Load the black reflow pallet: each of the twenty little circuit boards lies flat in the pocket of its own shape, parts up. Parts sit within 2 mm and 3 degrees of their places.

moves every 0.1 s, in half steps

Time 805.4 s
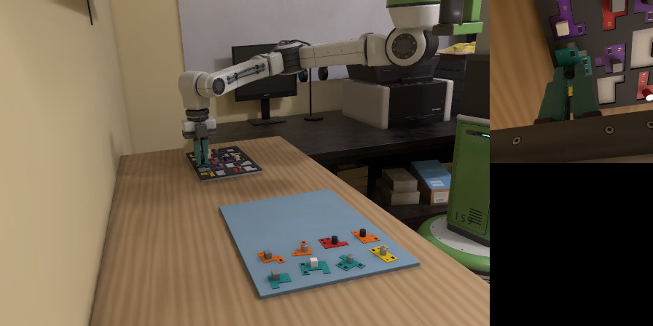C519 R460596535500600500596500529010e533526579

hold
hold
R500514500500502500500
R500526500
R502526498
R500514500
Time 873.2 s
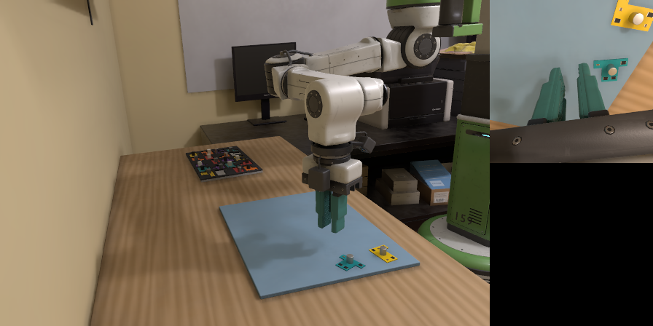C519 R533591413500600501568500427019e522530498

R526516415498518502500e534510417
R518522440498512502500e526506443
R510522467498506500500
R504512487
hold
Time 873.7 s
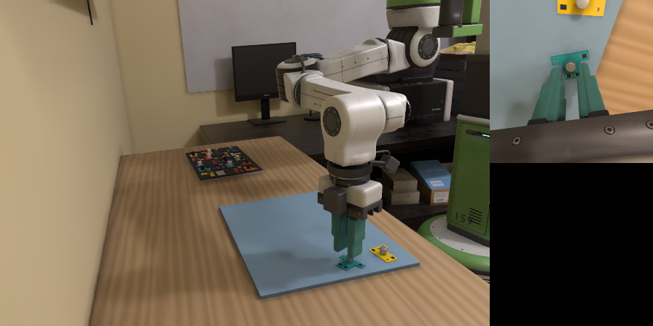C519 R537596399500600500561500421019e528532485

hold
hold
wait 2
R500512500
R500524500
R500524500
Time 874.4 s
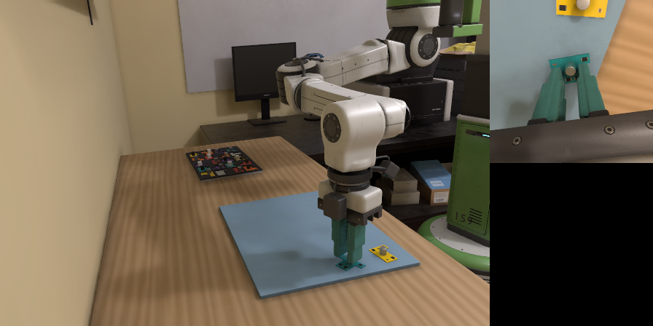C519 R537599399500600500561500421019e528533485

R500514500500500500488
hold
hold
hold
hold
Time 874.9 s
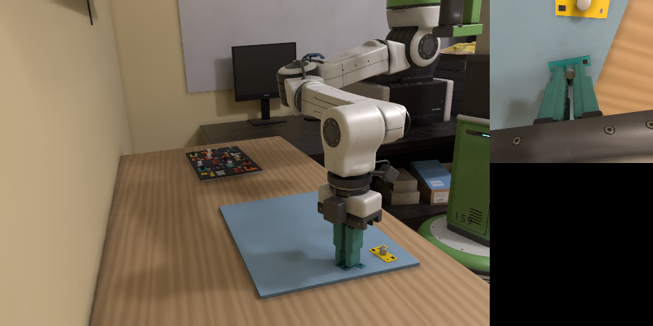C519 R537600399500600500561500421011e528535485

hold
R500496500
R500478500500500500496
R499460504500500500504
R495458519500494500500
R489468539500484500500
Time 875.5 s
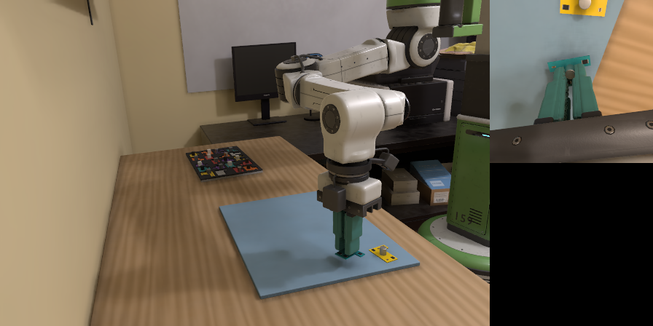C519 R537594400500600500562500422010e527532486

R481478568500472500500e471484564
R473484591500464500500e465484589
R468490604500456500500e466490604
R468496608502452500500e472494605
R468494606502450500500e479488602
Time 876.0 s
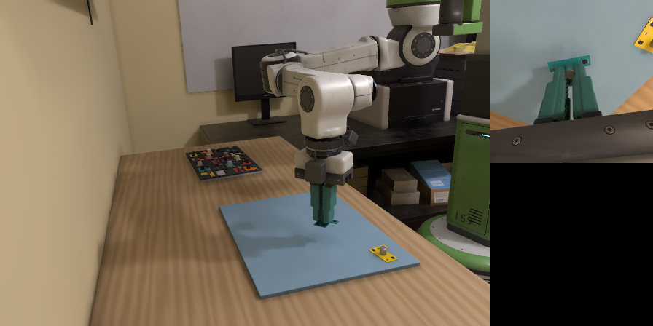C519 R530590423500600499585500447010e519529509

R468496606502450500500e486492607
R468498606502450500500e493490604
R468498606502452500500e499488605
R468500606500452498500e506494609
R468498606500450498500e512492608
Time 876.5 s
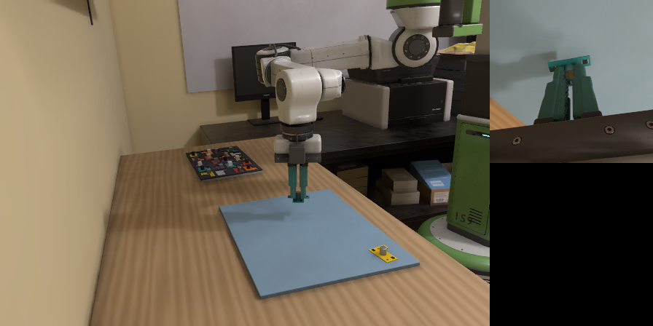C519 R522590448500600500599500485010e518527537

R468498606500450500500e519490605
R468500606502450500500e524484601
R468498606502450500500
R468500604500450500500
R468498606500450500500
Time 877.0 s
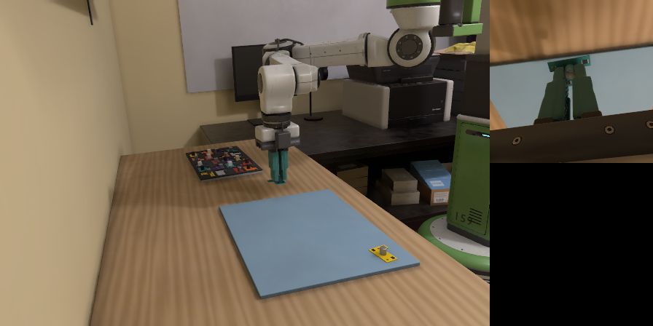C519 R513590479500600500594500534010e525524564

R468500606500450500500e544486586
R468500606502450500500e546480579
R468500606502450502500e548482575
R468500606500450502500e553486572
R468500604500450500500e556490568
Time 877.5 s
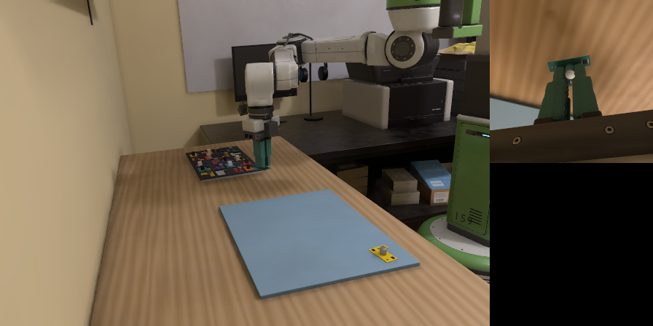C519 R505590507500600500570500571010e538520586

R468498606500450500500e553486562
R468502606502450500500e552488553
R468500606502450500500e551490549
R468500604500450500500e548492542
R468502606500450500500e545490536
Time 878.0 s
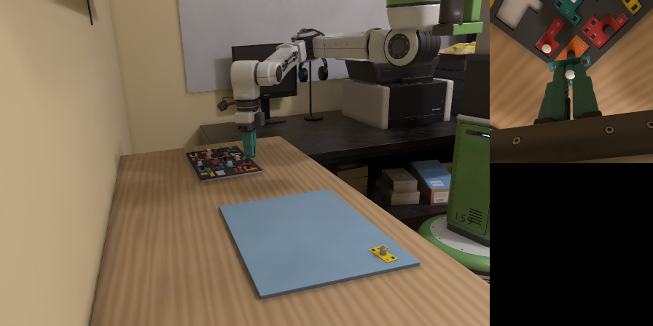C519 R496590534500600500532500595010e551517599

R468502606500450500500
R468504606502450500500
R468506604500450502500
R469510600500452502500
R472512593500456500500
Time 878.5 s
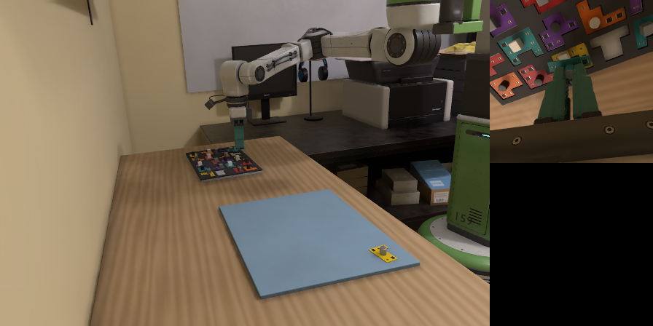C519 R488592562500600499489501599010e561518606

R478518569502466500500e509504506
R486522546502478500500e502502502
R494514523502488500500e500506500
Re502502502
hold
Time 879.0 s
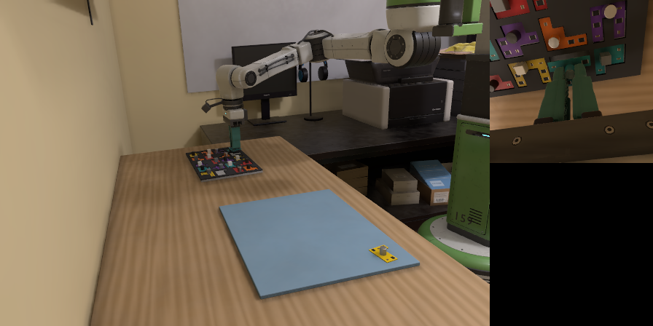C519 R485596573500600500471500596010e562519607

hold
hold
R500512500
R500524500
R500524500
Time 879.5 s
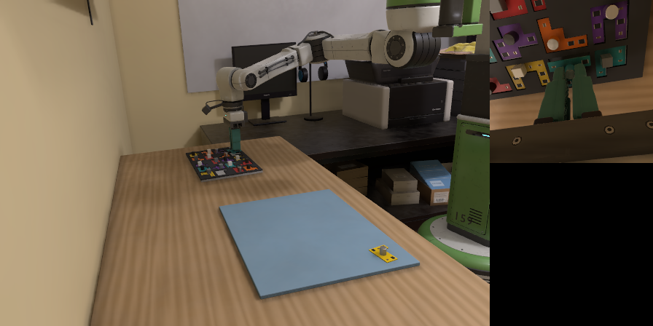C519 R485598573500600500471500596010e562521606

R500514500
R500508498
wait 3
R500498500500500500510
R500498500500500500508
hold
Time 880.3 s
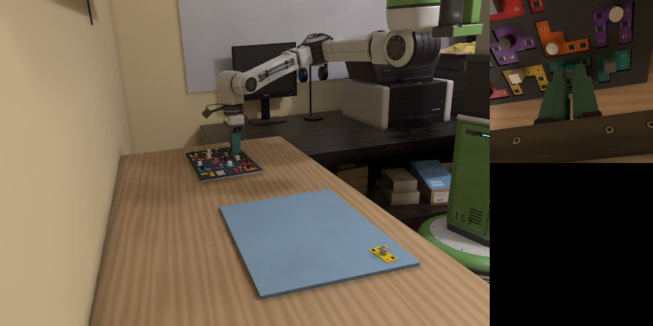C519 R485600573500600500471500596010e561522606

hold
hold
hold
R502488500
R502468500
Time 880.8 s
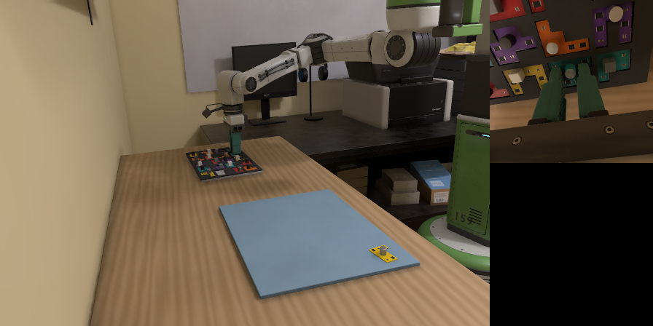C519 R485599573500600500471500596018e561521606

R503458492
R510464475
R523474449500498500500e500480500
R536482421
R540488403e484488489
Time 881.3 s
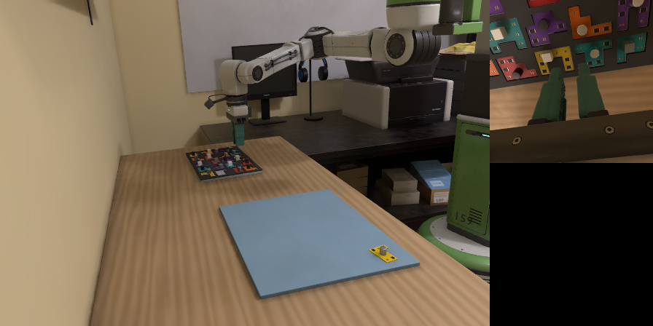C519 R489591563500600500470499595018e561516606

R543494398498498500500e480492487
R543494398
R543494398500498500500
R543498398
R543498398498498500500
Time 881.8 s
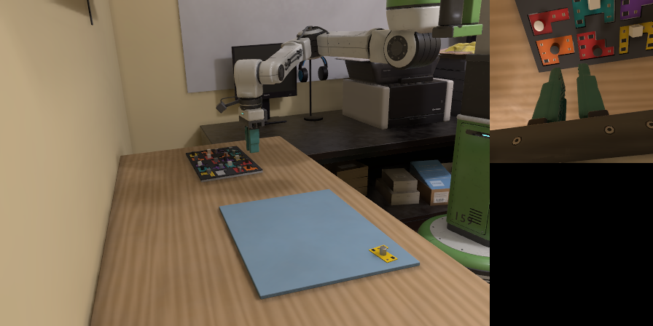C519 R500590536500600501469499595018e554516601

R543498398498498500500e454504462
R543498398e449502455
R545500398500498498500e445504450
R545500398500496498500e443508442
R543498398e442508436
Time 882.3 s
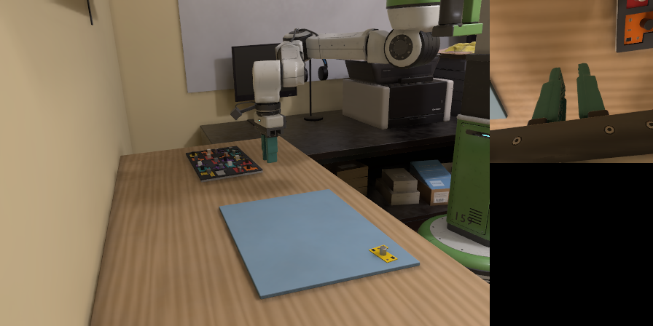C519 R512590509500600500467500594018e541517589

R543500398e443508430
R543500398498498500500
R543500398
R543498400500498500500
R543500400500498500500
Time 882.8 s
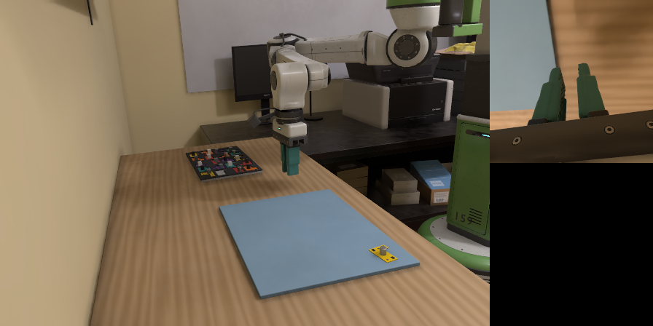C519 R523590483500600500465500594018e526520568

R543500398500498500500
R543500398500498500500e465506395
R543500398e471502392
R543500400498498500500e480506389
R545500398e486508388
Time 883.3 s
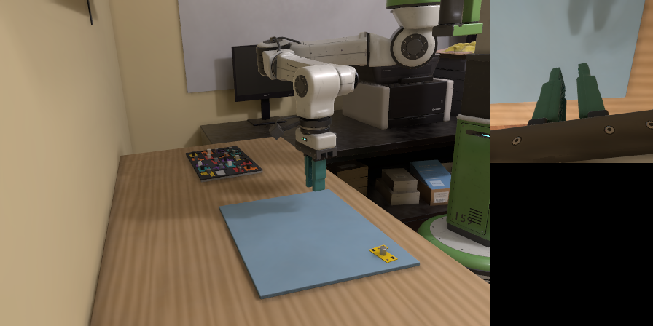C519 R534590456500600501464500593018e518522540

R543500398498498500500
R543500398500498500500
R543500400500498500500
R543504398
R543506400498496500500e522504392
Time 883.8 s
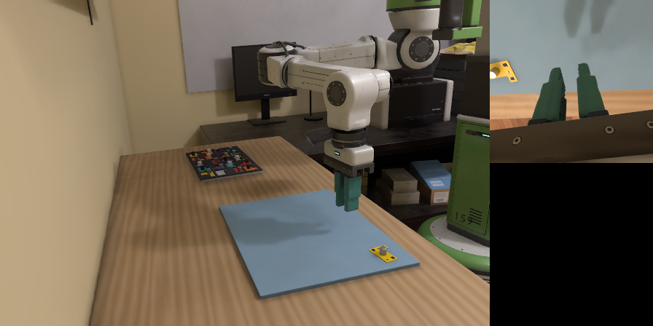C519 R546591429500600501462500593018e518525510

R543508402
R540510405
R534518420
R523522445500498502500
R513520470
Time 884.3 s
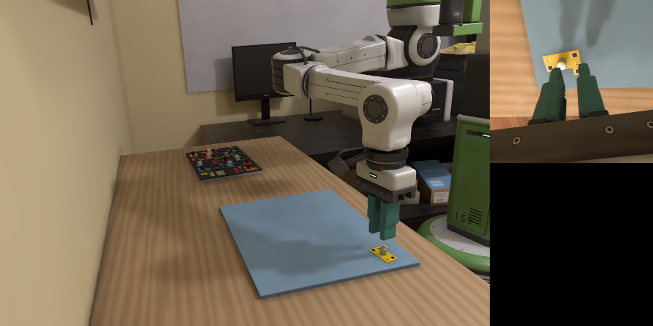C519 R555594408501600500461500592018e526528488

R506510487
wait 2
R500500502
hold
R500500502
R500500502
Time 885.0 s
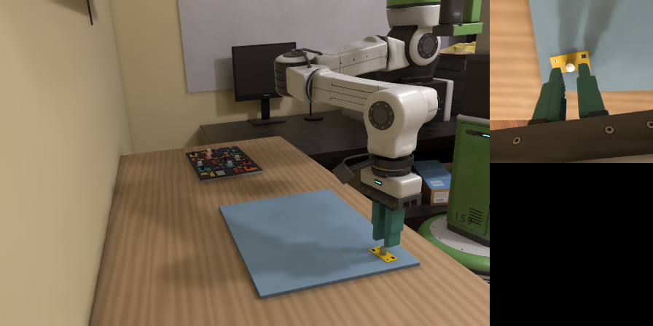C519 R556596406500600500460500592018e527529486

hold
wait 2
R500512500
R500524500e502508498
R500524500e500504502
R500514502e500504502
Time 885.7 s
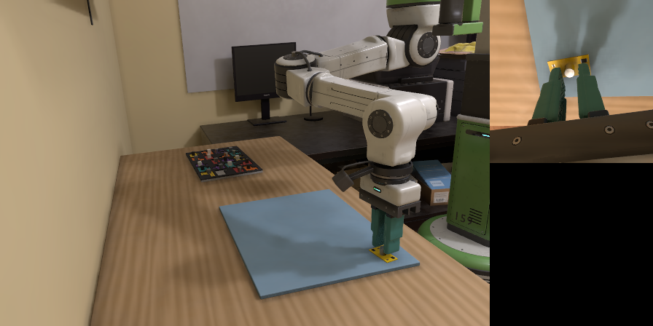C519 R556600406500600500460500592018e527530486

hold
R500500500
hold
R500500500500500500488
hold
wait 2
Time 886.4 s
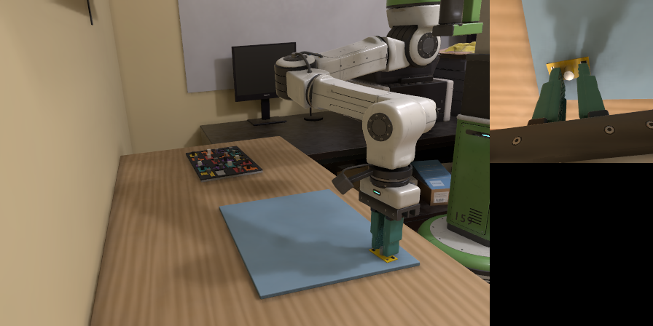C519 R556601406500600500460500592014e527530486

hold
hold
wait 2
R500488500500500500504
R500466500
R495456507
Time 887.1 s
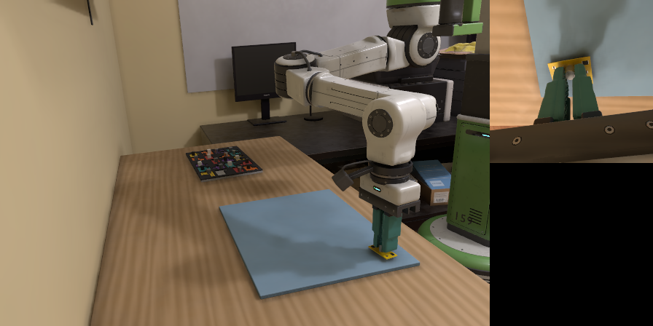C519 R556598406500600500460500592010e527529486

R486462524
R470474548500502498500
R454480569e469484578
R443488586500502500500e468486592
R440492593e473490599
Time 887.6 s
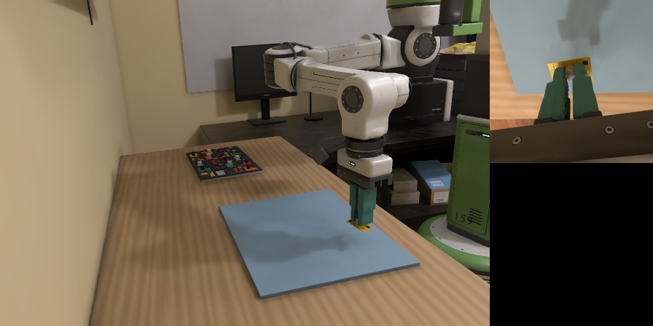C519 R548591417500600500461500592011e521525502

R440494593500504500500e479494600
R440496591e485494601
R440500591e491496602
R438496591502502500500e496488597
R440498591502504500500e502490600
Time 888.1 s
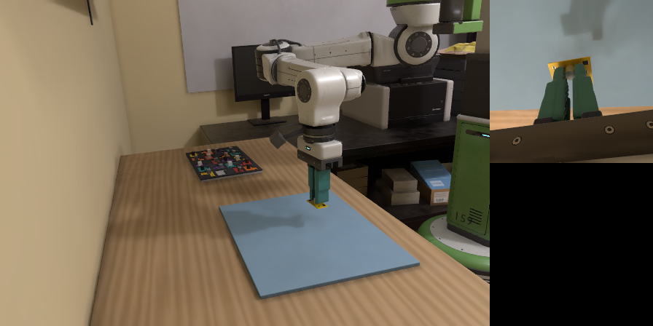C519 R531590444500600500463500593011e517523529

R440498591e508496599
R440498591500502500500e513492593
R440502591500502500500
R440500591
R438498591502504500500
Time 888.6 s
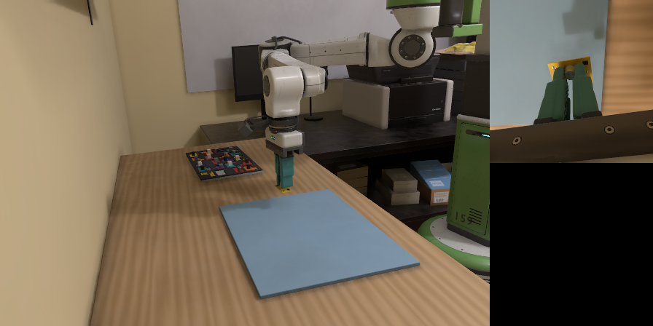C519 R517590465500600499465501594011e521522554

R438500591e528492578
R440500591e529486572
R440500591500502500500e531488568
R440502591500504500500
R438498591
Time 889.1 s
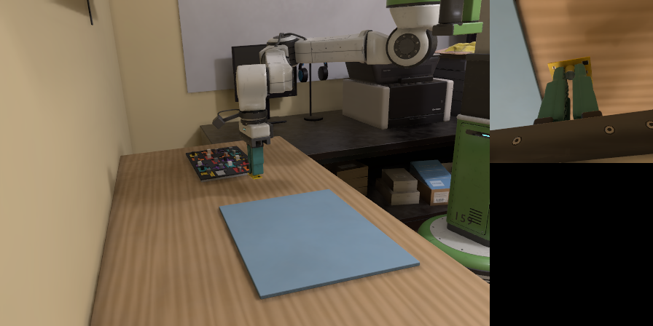C519 R501590489500600500467500595011e528520572

R440504591500502500500
R440504591e526496541
R440504591502504502500
R440506589
R443510586500502500500
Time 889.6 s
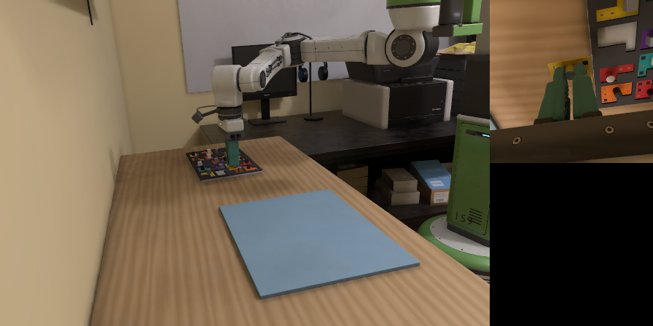C519 R483591516500600500470500595011e536520583

R454516571500502500500e515506519
R467522551
R481518527
R492510511
hold
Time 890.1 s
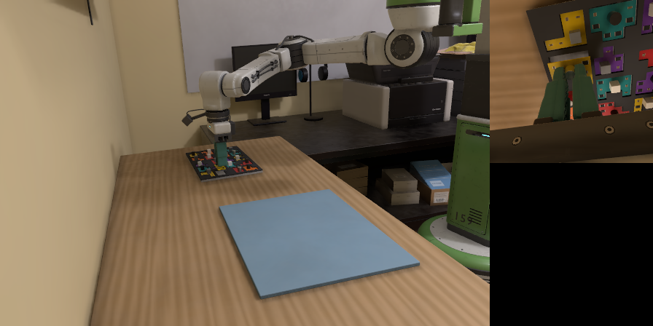C519 R475596527500600500471500596011e537522585

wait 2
R502500500
R502502500
R500512498
R498524498
R500524498
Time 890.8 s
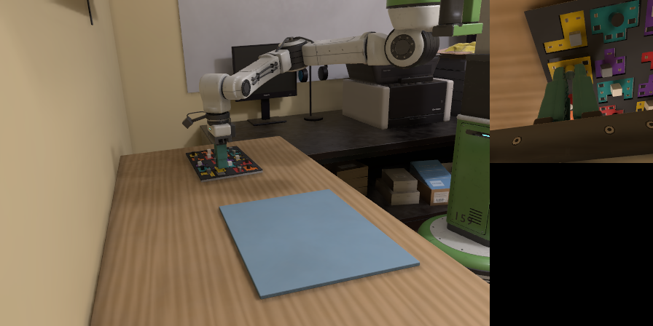C519 R475598527500600500471500596011e537524585

R500516500
R500506500
R500502500
hold
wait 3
R500498498
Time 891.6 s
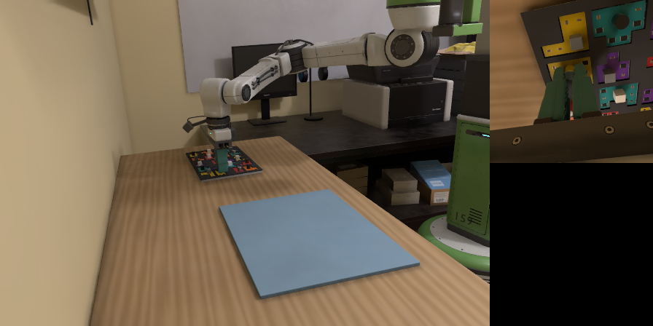C519 R475601527500600500471500596011e537525585

hold
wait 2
R500498500500500500510
R500498500500500500508
hold
hold
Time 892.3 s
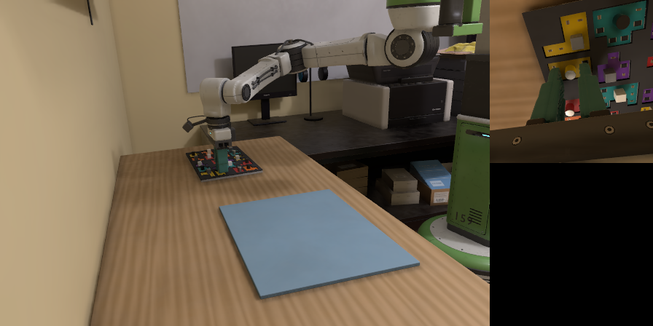C519 R475600527500600500471500596021e537525585

R502488500
R502468500
R495448505500500500540e500468502
R484438512500500500540e498462500
R466434523500500500540
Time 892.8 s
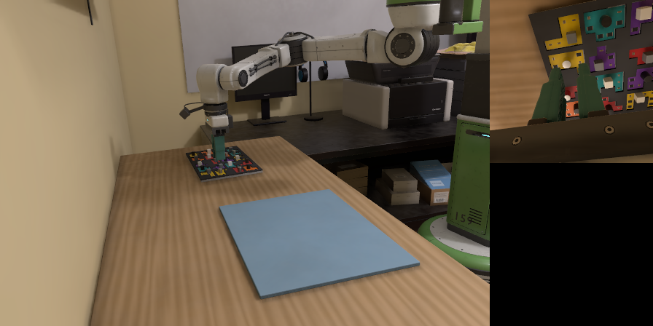C519 R473589528500600500471500596019e537520585

R449434536500500500540
R440434543500500500540
R438438542500500500540e484470477
R447450536500500500540e486472477
R463466526500500500540
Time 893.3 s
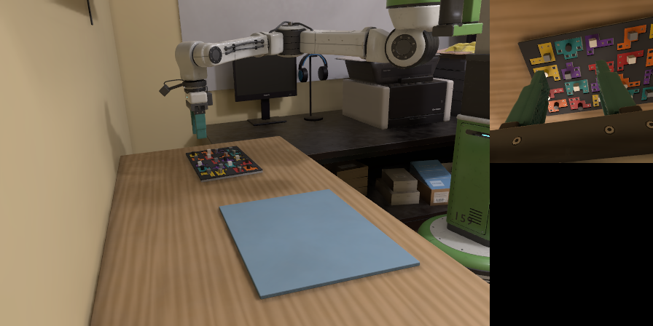C519 R459574538500600500471500596061e534512581

R479482515500500500534
R491492507
hold
hold
hold
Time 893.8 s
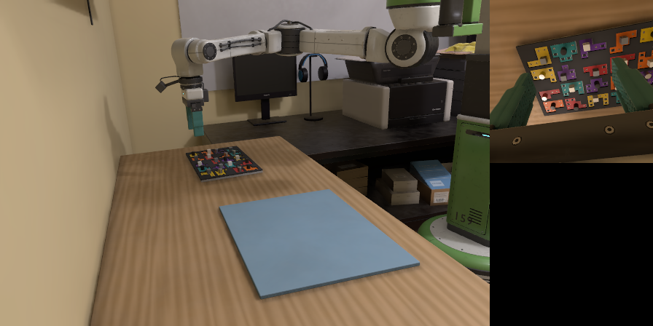C519 R457573540500600500471500596090e533511579

hold
hold
hold
hold
hold
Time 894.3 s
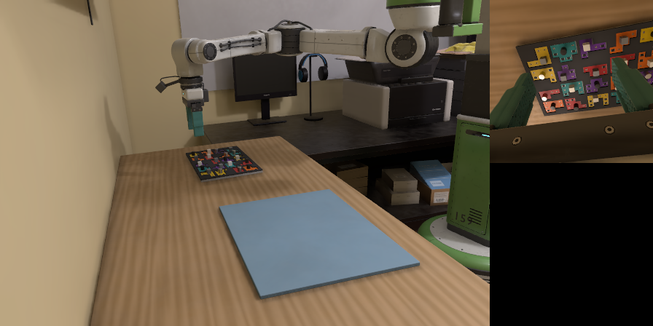C519 R457573540500600500471500596090e533511579

hold
hold
hold
hold
hold
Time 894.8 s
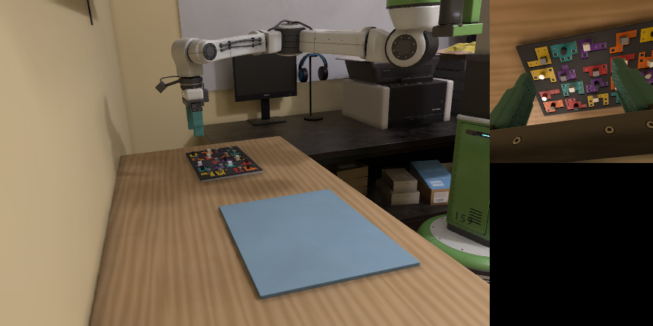C519 R457573540500600500471500596090e533511579

done
